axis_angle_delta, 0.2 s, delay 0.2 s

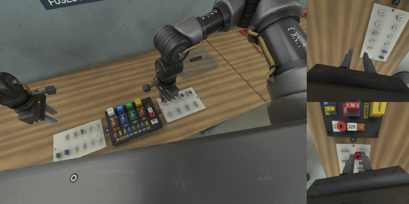R 400 -107 95, 0 0 -100, 89 46 0, 23. L 375 380 116, 0 0 -100, -98 -19 0, 32. Base. Camera 115 -10 601, 47 -8 -88, -16 -99 0

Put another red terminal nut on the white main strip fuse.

right position: -0.8 7.4 0.4; rotation: 0.00 0.00 1.00 15.5; gripper: 0.0
left position: 0.0 0.0 0.0
base: 0.0 0.0 0.0
